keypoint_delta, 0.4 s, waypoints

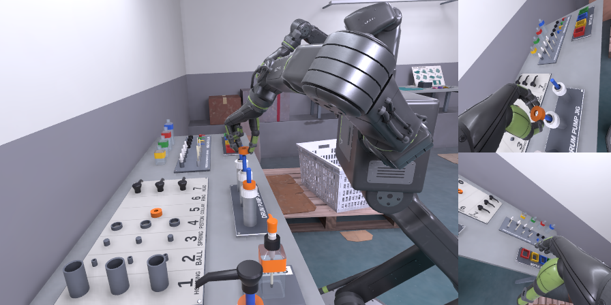R 181 78 1165, 0 100 0, -98 0 19, 96, tips 15 -12 123, 21 106 124, 4 106 125, -13 107 122, -28 104 102. L 34 230 732, 0 100 0, 77 0 -64, 27, tips 15 -26 124, 24 -68 125, 7 -68 125, -10 -43 56, -22 -42 50. Base. Camera 413, -1 31 95, 100 4 0

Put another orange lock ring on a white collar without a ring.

R500500500 L501507502486501507508501488t500489498i499505499m500506498r500500500l500500500 B500500500
